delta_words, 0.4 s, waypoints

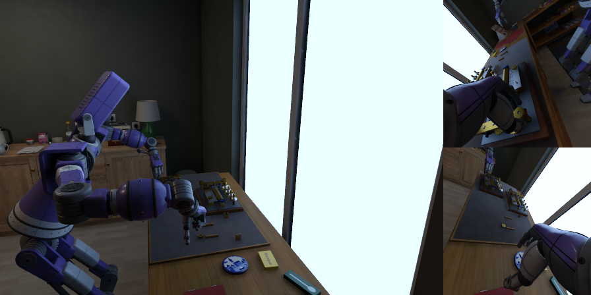R -98 543 844, 0 100 0, 30 0 95, 47, tips 15 4 124, 15 89 126, 7 43 74, -10 40 66. L -419 653 1662, 0 100 0, -56 0 83, 28, tips 16 -25 124, 24 -68 125, 6 -68 125, -10 -40 66. Base. Camera 748, 0 27 96, 100 0 0

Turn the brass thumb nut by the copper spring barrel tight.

R right 0 cw 1 close 1t500501500i500500500m500500500r500500500 L up 1 close 7t500499500i500506500m500508500r500500499 B500500500
